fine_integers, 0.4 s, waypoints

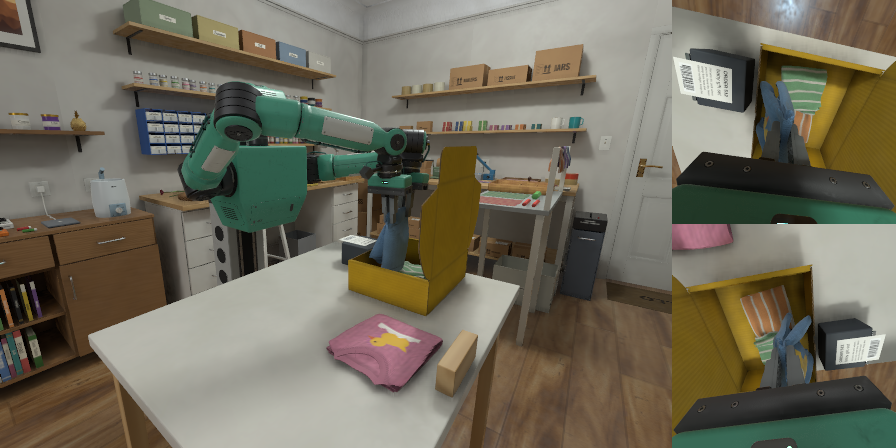R 615 3 198, 1 10 -100, -100 -3 -1, 8. L 611 101 198, 0 -10 -99, 100 1 -1, 11. Base. Camera 1035 -760 401, -61 76 -25, 78 63 0
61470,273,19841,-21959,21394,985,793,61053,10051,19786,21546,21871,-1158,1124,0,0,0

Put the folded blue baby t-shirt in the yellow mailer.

69279,397,9426,-21738,21146,292,448,68714,10136,9249,21323,21468,-526,629,2,-3,-3
